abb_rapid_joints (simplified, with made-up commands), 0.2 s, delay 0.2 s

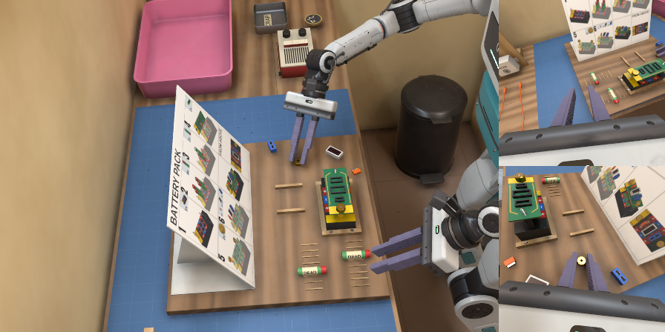R joints 48 35 -56 85 -101 54 -34, 574 -74 43, 29 63 -72, 91 -42 0, 21. L joints 69 104 -78 140 -123 39 40, 436 346 193, 73 -16 -67, -21 -98 0, 30. Torso joints 349. Base. Camera 606 1026 1266, 6 -66 -75, -100 1 -9
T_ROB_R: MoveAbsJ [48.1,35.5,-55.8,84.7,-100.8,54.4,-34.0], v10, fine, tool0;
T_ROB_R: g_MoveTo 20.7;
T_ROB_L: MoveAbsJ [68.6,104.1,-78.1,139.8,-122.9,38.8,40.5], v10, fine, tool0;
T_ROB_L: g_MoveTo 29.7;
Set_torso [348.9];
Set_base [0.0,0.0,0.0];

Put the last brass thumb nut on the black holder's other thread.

T_ROB_R: MoveAbsJ [51.2,36.2,-55.9,92.1,-101.9,58.5,-27.3], v300, fine, tool0;
T_ROB_R: g_MoveTo 0.0;
Set_base [-0.2,0.0,0.0];
